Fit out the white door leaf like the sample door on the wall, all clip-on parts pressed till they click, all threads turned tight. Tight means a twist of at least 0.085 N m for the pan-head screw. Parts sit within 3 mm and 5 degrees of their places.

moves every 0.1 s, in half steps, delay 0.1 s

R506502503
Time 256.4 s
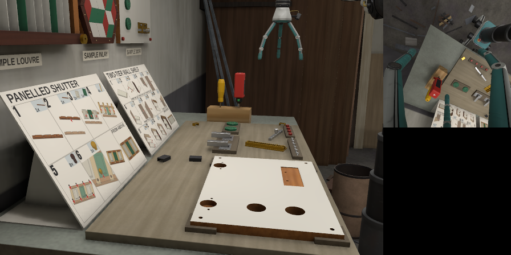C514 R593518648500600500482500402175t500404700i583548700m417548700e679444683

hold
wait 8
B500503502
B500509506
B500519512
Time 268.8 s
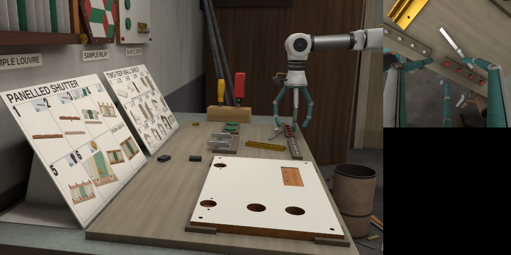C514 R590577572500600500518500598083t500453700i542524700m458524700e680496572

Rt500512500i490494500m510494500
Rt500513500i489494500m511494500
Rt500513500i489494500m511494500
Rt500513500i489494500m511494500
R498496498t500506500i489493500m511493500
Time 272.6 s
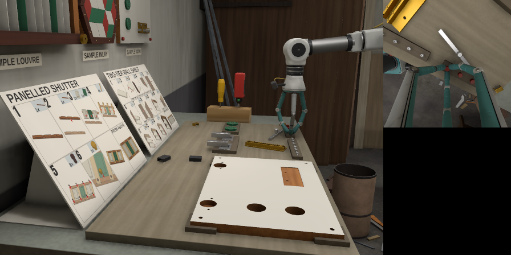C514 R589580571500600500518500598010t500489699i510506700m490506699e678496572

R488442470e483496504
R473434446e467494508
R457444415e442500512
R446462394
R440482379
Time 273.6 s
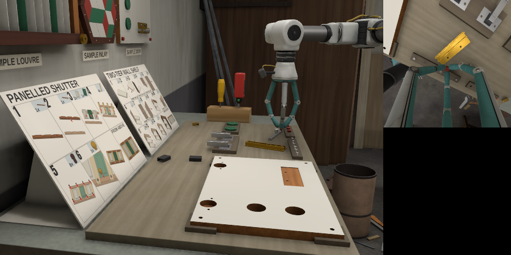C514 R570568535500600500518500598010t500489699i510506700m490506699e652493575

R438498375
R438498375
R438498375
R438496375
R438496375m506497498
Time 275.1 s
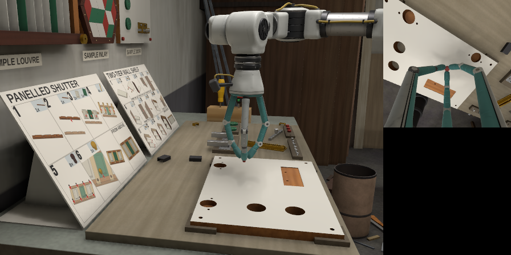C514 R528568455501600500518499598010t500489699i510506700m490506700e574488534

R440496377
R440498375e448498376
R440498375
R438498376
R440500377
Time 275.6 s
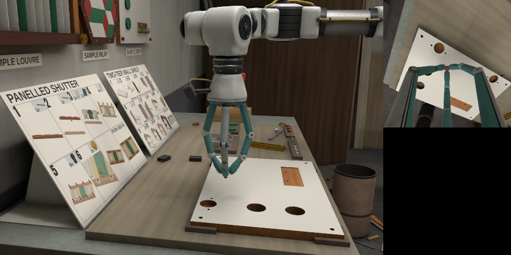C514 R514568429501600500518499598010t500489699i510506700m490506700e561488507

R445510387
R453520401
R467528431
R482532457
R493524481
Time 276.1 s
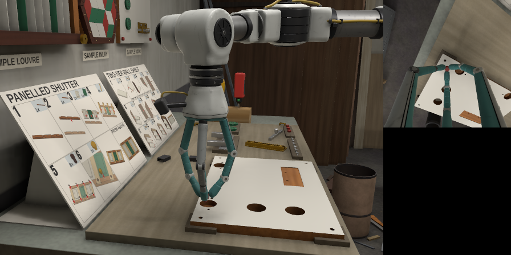C514 R504571408501600500518499598010t500489699i510506700m490506700e557491480

hold
hold
hold
hold
hold
R504498501
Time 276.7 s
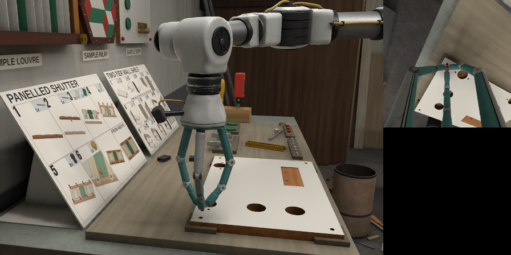C514 R503574406500600500518500598010t500489699i510506700m490506700e557493477

R506498501i496496498
hold
hold
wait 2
R502502498
R500506498
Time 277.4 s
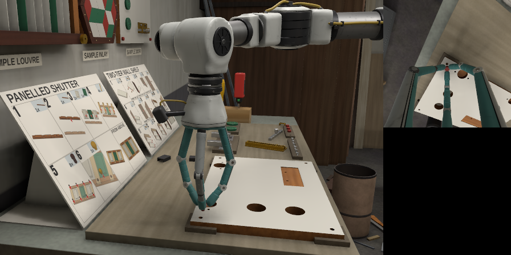C514 R503574406500600500518500598010t500488699i510505699m490506700e557493477

R498510498
R499510496
R499510496
R501510496
R500512498
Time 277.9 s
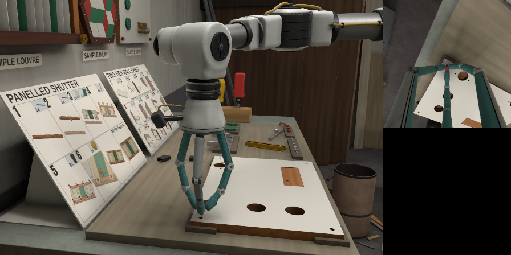C514 R502576406500600500518500598010t500488699i510505699m490506700e557494476

R502512498
R502512500
hold
Rt500503499i494498498
hold
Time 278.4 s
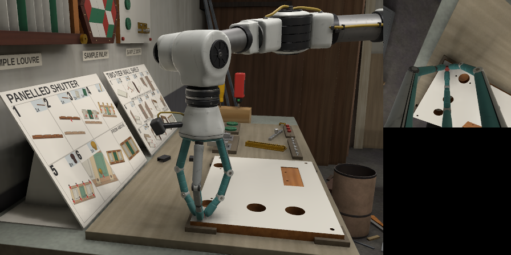C514 R502580406500600500518500598010t500488699i510505699m490506700e557495476

R502500498
hold
Ri496497499m505497498
Rt500501499i498499499m502499499
Rt500499500i501500500m499500500
Rt500499500i501501500m499501500
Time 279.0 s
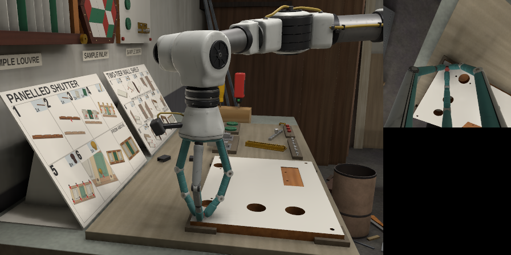C514 R502580406500600500518500598011t500488699i510506699m490506700e557495475

Rt500498500i502501500m498501500
Rt500498500i502501500m498501500
Rt500498500
R504490501
R504480501
R502478498m498501500
R502484498m499501500
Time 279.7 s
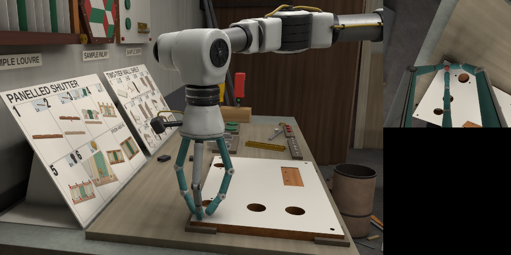C514 R502578406500600500518500598017t500485699i513507699m487507700e557495476

hold
hold
Rt500501500i499499500m502499500
Rt500504500i496498500m504498500
Rm504498500
Rt500504500i496498500m504498500
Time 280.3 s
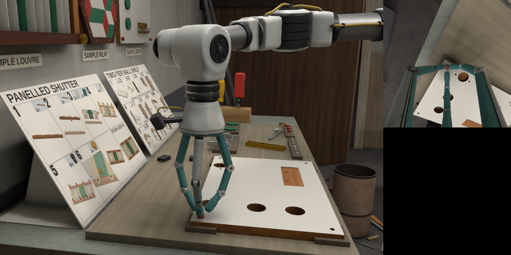C514 R502577406500600500518500598014t500486699i511507699m488507700e557494476

Rt500504500i496498500m504497500
Rt500504500i496498500m504497500
Rt500504500i496498500m504497500
Rt500504500i496497500m505498500
Rt500504500
R504498499t500502499i497498498m504498498
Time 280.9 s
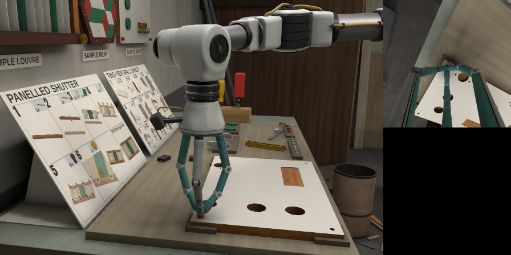C514 R502577406500600500518500598000t500494700i505503700m495503701e557494476

R504500501t500505498i493496497m508496497
R504506501
R504514501
R504522499
R504528499t500508497i489494496m511494495
R502532498
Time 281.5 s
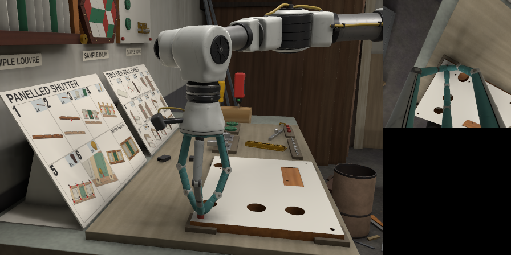C514 R502578406500600500518500598000t500494699i505503699m495503700e557495476

R502534500
Rt500507498
hold
R502524500
R502510500
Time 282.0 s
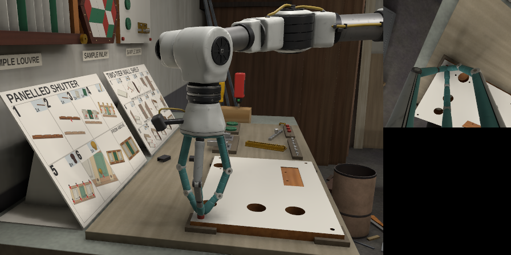C514 R502578406499600499518501598000t500495699i505503699m495503699e557495475

R504494501
R504478501
R504474499
R504476499m512494496
Rt500509497i488493495m513493495
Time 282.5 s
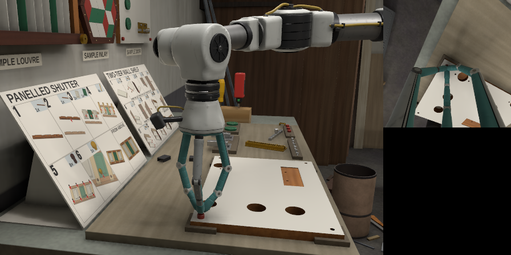C514 R502577406500600500518500598000t500495699i504503700m495502699e557494476

Rt500510496i486492494m514492494
Rt500511496i485491493m516491493
R504496501t500512496i484491493
R509482509t500508496i488493494m512493494
R517464523t500498499i499499498m502499498
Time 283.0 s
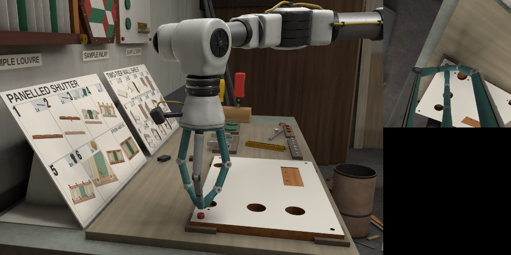C514 R502575406500600500518500598000t500495699i504503700m496502700e557493476

R531456553t500490500i508504499m492505499
R545462585t500490501i510505500m491506500
R556476609
R563488618
R564494620i500501500
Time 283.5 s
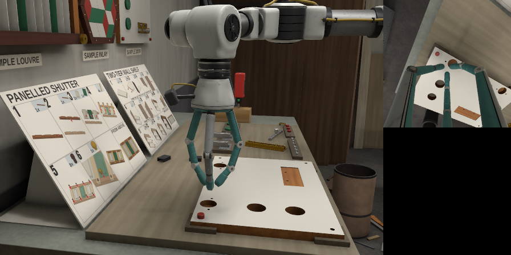C514 R508568419499600500518500598017t500485699i513507699m487507699e558489493

R565496618
R565496618
R565496618
R565498618e559496613
R564498620
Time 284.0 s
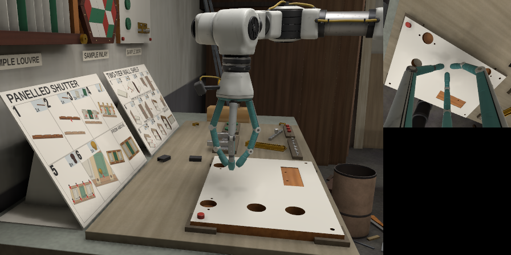C514 R522568445499600500518501598019t500484699i514508699m486508699e567488522

R565498618
R565496618
R565498618
R564498620
R564498620
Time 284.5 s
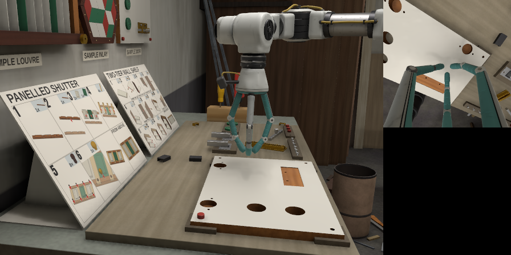C514 R535568471499600500518501598019t500484699i514508699m486508699e584488546

R564496620
R565496618
R565498618
R565498618
R565498618
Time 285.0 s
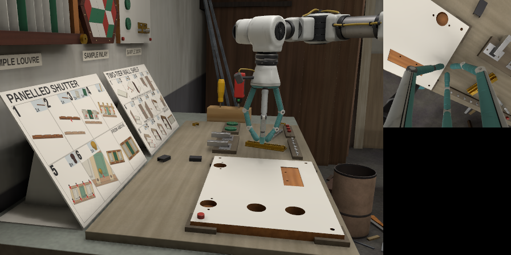C514 R548568497499600500518501598019t500484699i514508699m486508699e608490564

R562498620
R562498620e628512538
R564498620e629514530
R565496618e626514521
R565496618e621512515
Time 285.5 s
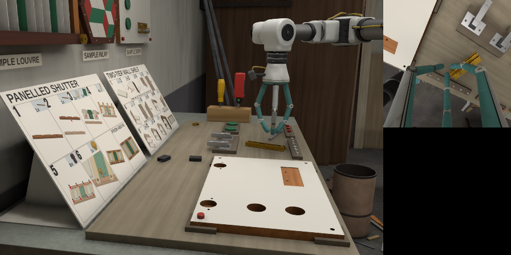C514 R560568521500600500518500598019t500484699i514508699m486508699e635492574

R565498618e616510506
R565498618e611510501
R565498618e606508494
R564498620e594506491
R564498620e588506488
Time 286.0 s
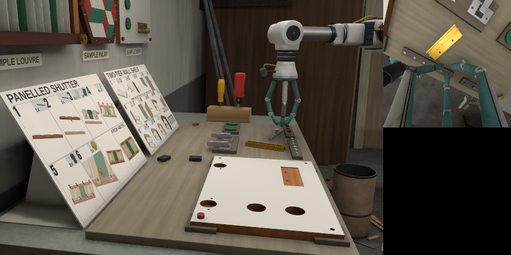C514 R575568549500600499518501598019t500484699i514508699m486508699e661494575

R562500620e579504487
R561506617e564500487
R554520604e548502488
R547536585e536506491
R533544557e519512495
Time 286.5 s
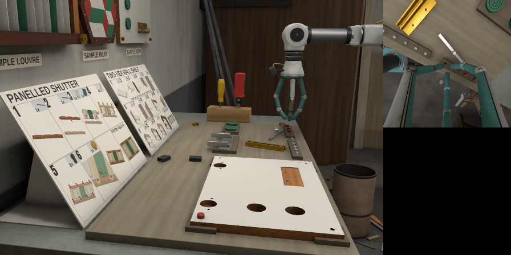C514 R588569575500600499518501598019t500484699i514508699m486508699e678495572

R518544531
R507532511
hold
hold
hold
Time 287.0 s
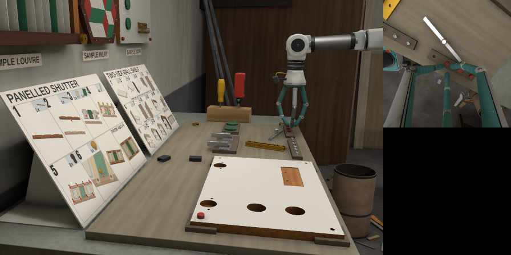C514 R592577583500600500518500598019t500484699i514508699m486508699e681496571

hold
hold
hold
R497496495
hold
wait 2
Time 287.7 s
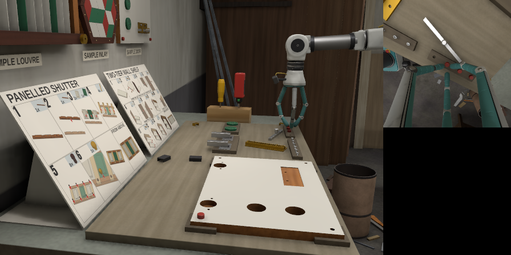C514 R592577583500600500518500598019t500484699i514508699m486508699e681496571

hold
R500500498
R498504498
R497508495
R495510495
R495510495
R496510497
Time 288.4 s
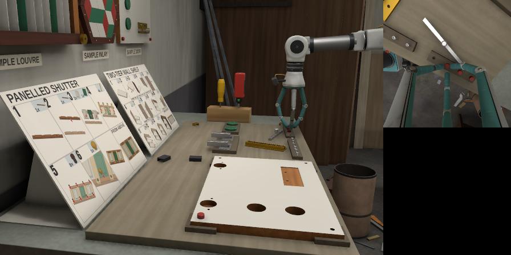C514 R591579582500600500518500598019t500484699i514508699m486508699e680496572

R498512498
R500512498
R500512498
hold
R500502498
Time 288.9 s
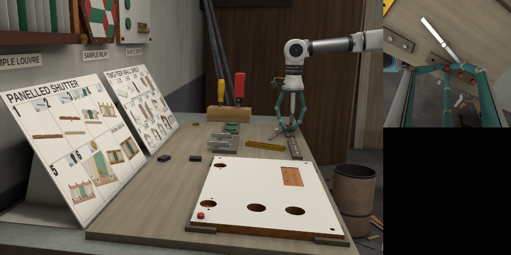C514 R591582582500600500518500598019t500484699i514508699m486508699e679497572

R500498498
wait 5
Rt500503500i498499500m502499500
Rt500505500i497498500m504498500
Rt500505500i497498500
Rt500505500i497498500m504498500
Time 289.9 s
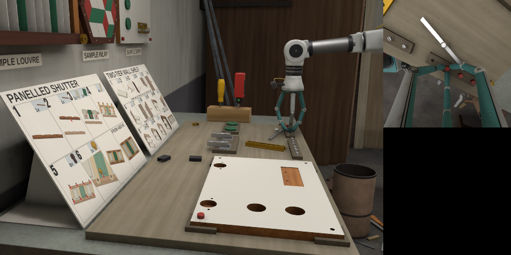C514 R591582582500600500518500598013t500488700i512507699m489507699e679497572

Rt500499500i501500500m504498500
Rt500502499i498498499m502498499
R500498498t500505498i494497498m505497498
R500490498m504498498
R501480496
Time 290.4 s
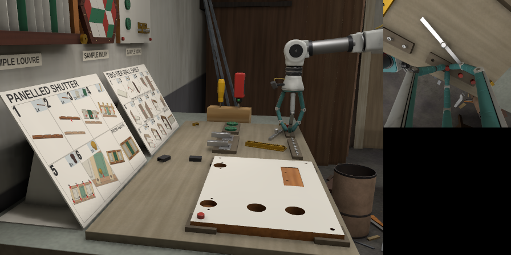C514 R591582582500600500518500598010t500489699i511506699m491506699e679497572

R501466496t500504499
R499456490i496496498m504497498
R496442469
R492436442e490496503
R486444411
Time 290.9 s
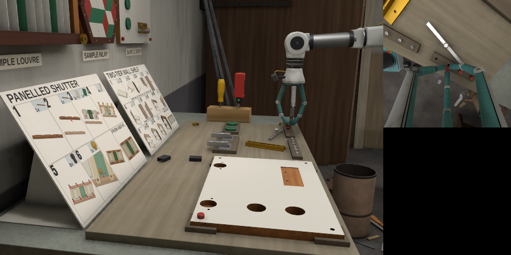C514 R590574580500600500518500598010t500489699i511506699m490506699e680494572

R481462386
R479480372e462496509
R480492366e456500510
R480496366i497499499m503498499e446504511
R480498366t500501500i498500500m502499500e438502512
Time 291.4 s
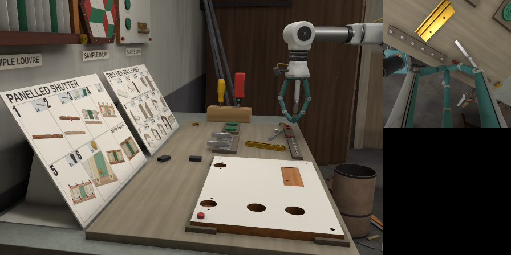C514 R586568556500600501518499598002t500493698i507503697m494503698e675493573

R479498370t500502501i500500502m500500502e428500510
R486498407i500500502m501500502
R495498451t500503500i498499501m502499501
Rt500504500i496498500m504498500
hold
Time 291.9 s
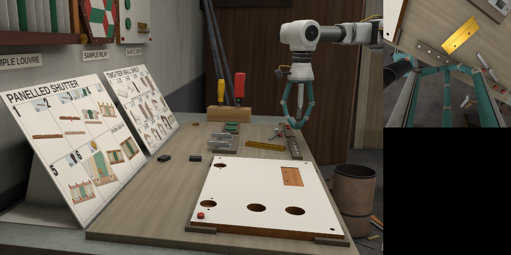C514 R583568535500600501518499598000t500494700i506504699m495504700e663493575

Rt500503499i497498499m504497499
R501498504t500504498i495497498m505496498
R506498527t500500498i499499498m501499498
R513498556t500493499i505503499m495502499
R518498589t500490500i508504500m492505500e556502491
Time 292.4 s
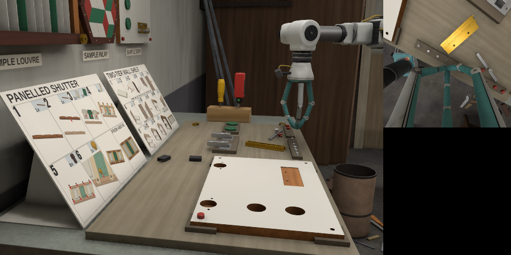C514 R583568537500600500518500598000t500494699i506503700m495503700e664493575

R523498612i507504501e564506489
R525498625e560506488
R525498629e552502489
R525496629e538498491
R525500629e531502492
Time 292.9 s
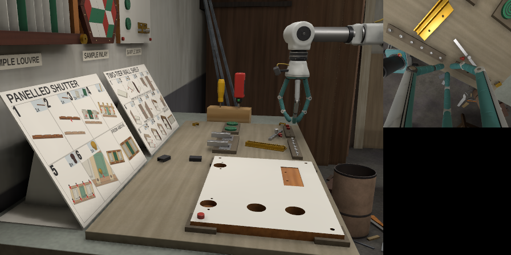C514 R588568563500600499518501598018t500484699i513507700m487508700e676494573

R525504629e519504495
R524512622e508506497
R520528604
R515540579
R510546548
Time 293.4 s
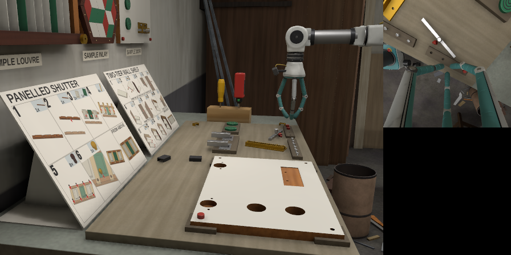C514 R593571589500600499518501598018t500484699i513507700m487508700e681494571

R505538525
R501524506
hold
hold
hold
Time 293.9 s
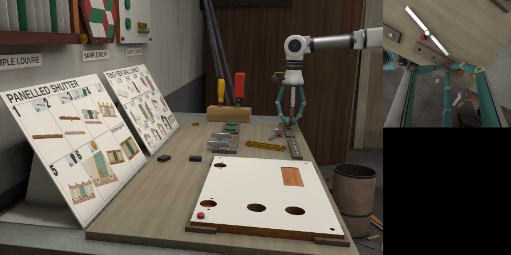C514 R594578594500600500518500598018t500484699i513507700m487508700e681495571

hold
R500498498
R498502498
R496506497
R495510495
R495512495
R497512495
